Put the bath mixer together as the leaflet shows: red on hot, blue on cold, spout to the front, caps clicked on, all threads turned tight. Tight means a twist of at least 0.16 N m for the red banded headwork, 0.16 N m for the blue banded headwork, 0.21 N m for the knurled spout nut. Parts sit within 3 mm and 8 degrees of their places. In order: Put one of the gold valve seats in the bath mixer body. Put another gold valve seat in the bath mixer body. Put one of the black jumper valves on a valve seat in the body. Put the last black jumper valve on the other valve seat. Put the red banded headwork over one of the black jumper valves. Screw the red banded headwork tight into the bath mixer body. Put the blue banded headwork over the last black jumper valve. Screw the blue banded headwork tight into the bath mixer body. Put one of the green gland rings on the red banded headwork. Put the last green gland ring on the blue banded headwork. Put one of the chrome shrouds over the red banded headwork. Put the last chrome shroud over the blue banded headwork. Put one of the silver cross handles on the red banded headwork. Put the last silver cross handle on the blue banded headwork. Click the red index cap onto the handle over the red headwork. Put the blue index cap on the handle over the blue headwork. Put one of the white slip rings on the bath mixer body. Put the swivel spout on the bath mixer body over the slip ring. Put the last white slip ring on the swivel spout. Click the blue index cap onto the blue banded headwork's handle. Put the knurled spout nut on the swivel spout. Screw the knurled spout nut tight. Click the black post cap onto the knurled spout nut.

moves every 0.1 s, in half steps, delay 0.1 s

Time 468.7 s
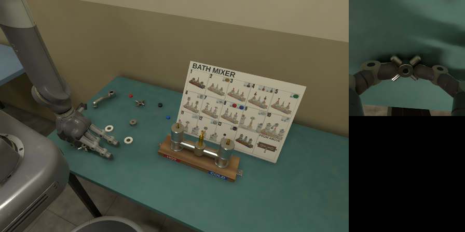C544 R413663371508600498597492478022t500475659i530625657m500520660r470625657e402496373

Rt500500499m500499499
Rt500502498i500498502m500495497r500499501
Rt500504497i500494505m500491495r500495504
Rt500507496i500493506m500489494r500492507
Ri500492506m500490495r500492506
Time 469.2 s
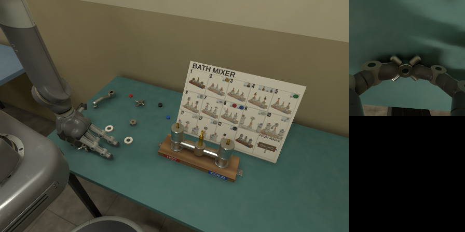C544 R413663371508600498597492478019t500475658i530621660m500517659r470622660e402496373

Rt500508497i500492506m500489496r500492506
Ri500492506r500492506
Ri500492505r500492505
Ri500492505m500489495r500492505
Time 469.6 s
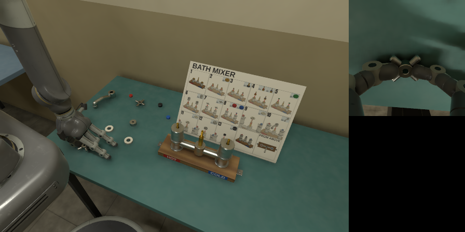C544 R413663371508600498597492478018t500476658i530612667m500517660r470613667e402496373

R500496500i500492505m500489494r500492505
R500490500i500492505r500492505
R500484500i500492505r500492504
R503480499
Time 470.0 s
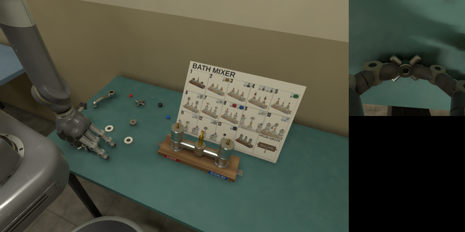C544 R413662371508600498597492478018t500476658i530604672m500517660r470604672e402495373

R509470504500496500500
R519458512500492500500i500499500r500496502
R537450519500488500500
R560448527500482500500
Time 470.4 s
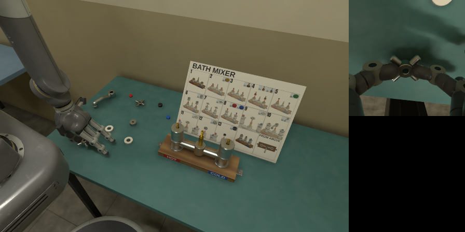C544 R416654373508600499598492482018t500476658i530598675m500517660r470597675e406485367

R578450527500478500500i500498500
R585452526500478500500
R587452520498478499500i500497501
R588452516498478499500e581464459
